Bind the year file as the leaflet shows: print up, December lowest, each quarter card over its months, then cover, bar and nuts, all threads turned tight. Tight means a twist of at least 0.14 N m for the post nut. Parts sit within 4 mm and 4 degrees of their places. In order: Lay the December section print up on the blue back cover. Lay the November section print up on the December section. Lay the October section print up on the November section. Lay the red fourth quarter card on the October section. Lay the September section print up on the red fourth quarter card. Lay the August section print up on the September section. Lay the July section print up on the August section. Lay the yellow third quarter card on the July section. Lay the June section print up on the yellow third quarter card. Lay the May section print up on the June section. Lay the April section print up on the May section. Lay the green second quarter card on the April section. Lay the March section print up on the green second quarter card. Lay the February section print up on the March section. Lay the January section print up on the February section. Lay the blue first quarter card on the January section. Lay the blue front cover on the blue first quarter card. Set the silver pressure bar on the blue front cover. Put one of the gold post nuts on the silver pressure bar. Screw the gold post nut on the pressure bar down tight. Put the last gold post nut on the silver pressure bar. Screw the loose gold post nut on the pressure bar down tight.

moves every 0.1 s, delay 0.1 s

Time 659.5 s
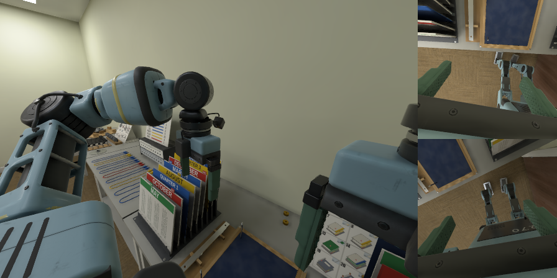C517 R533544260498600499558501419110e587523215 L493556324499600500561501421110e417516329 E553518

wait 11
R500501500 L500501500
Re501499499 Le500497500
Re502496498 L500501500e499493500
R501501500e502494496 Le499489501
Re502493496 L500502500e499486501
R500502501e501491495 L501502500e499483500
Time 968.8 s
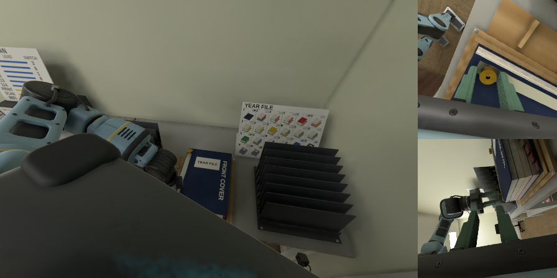C545 R528632272432502573503600500029e568620155 L464646310500600500488500599033e401550325 E530545

L500500501500497500500
L500500501500477500500e498501499
L500500500499454500500
L500500500499444500500
L499500500499441500500e495507496
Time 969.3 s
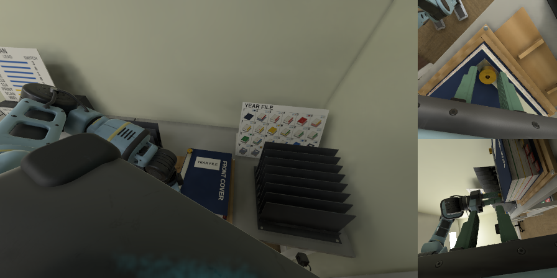C545 R528632272432502573503600500029e568620155 L464646310500600500437500577033e400552323 E530545

L500500500499440500500
L501500500499440500500
L500500500499440500500
L500500500499440500500e497504497
L500500500499440500500
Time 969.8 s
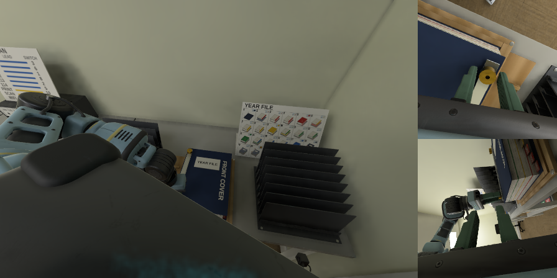C545 R528632272432502573503600500029e568620155 L464645310500600500403500476033e397556321 E530545

L500500500499441500500
L500501500499441501500
L501500500499441500500e499504499
L501500500499440500500
L500500500499440500500
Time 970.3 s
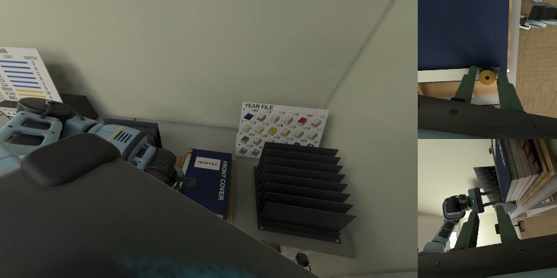C545 R528632272432502573502600500029e568620155 L464646310500600500479500402033e396559320 E530545

L500500500499440500500
L500500500499441500500e498502498
L500500500498440500500
L500500500498440500500
L500501500499441500500
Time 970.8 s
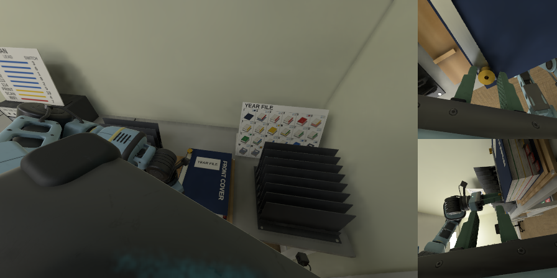C545 R528633272432502573503600500029e568620155 L464646310500600499579500439033e395561318 E530545

L500500500499440500500e498503498
L500500500499440500500
L500499500499441500500
L500500500499440500500
L500500500499443500467e499502499
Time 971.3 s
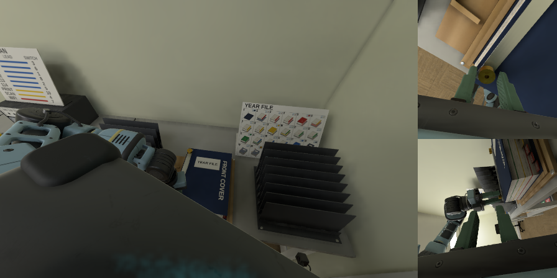C545 R528632272432502573503600500029e568620155 L464646310500600500589500545033e393564317 E530545

L501500500499463500500
L501500500500486500500
hold
L501500500500503499500
L501500500500523499500
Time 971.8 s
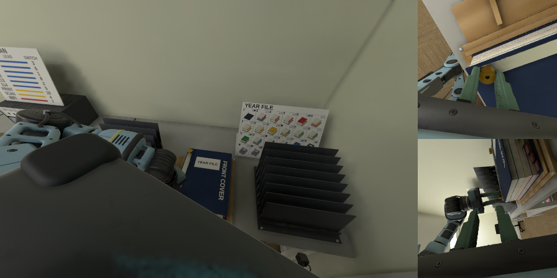C545 R528632272432502573503600500029e568620155 L464646310500600500571500571024e393564317 E530545

L501500500501546499500
L501500500501557499500
L501500500501560499500e503495503
L501500500502560499500
L501500500502560499500
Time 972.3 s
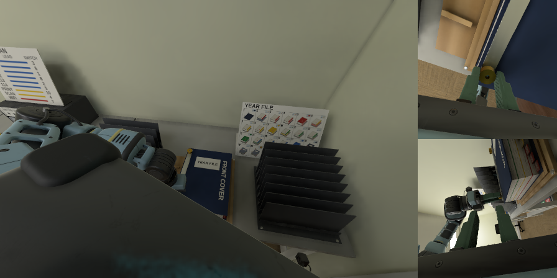C545 R528632272432502573503600500029e568620155 L464646310500600500598500478024e394562318 E530545

L501500500501559500500
L501500500501559500500e504494504
L501500500501560500500
L501500500501560499500
L501500500501560499500
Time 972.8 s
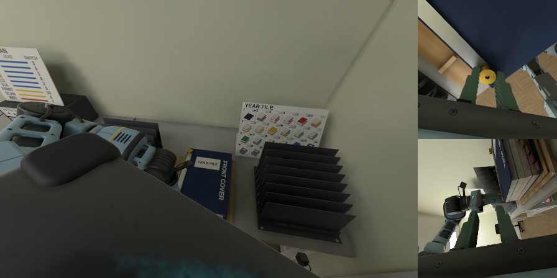C545 R528633272432502573503600500029e568620155 L464646310500600500523500403024e395560319 E530545

L501500500501560500500e504495504
L501500500502560500500
L500500500501560500500
L500500500501560500500e503494504
L500500500502559499500
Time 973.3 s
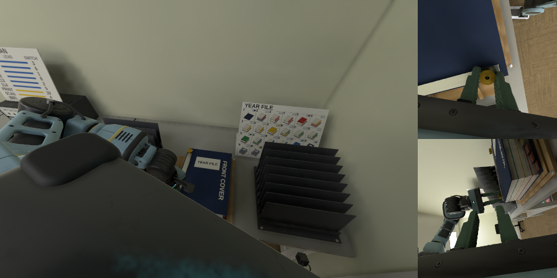C545 R528633272432502573502600500029e568620155 L464646310500600499422499437023e397557321 E530545

L500500500502559499500
L500500500501560499500e503493503
L500500500501560499500
L500500500501560499500
L500500500501560499500
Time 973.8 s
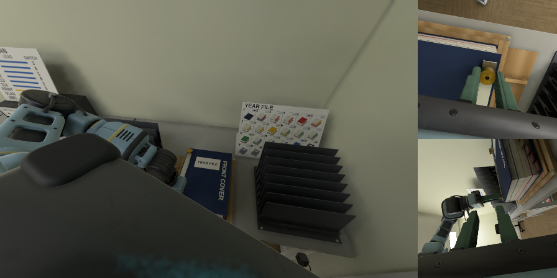C545 R528632272432502573503600500029e568620155 L464646310500600500409500542023e399554323 E530545

L500500500501560500500e506491505
L500500500501559500500
L500500500501557499510
L500500500501537499500
L500500500501514500500
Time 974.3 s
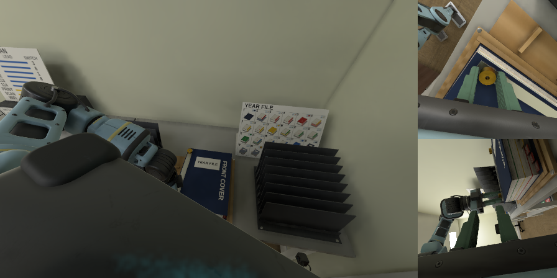C545 R528633272432502573503600500029e568620155 L464646310500600500485500599033e401550324 E530545

hold
L500500500500497500500
L500500500500477500500
L500500500499454500500e497505498
L501500500499443500500
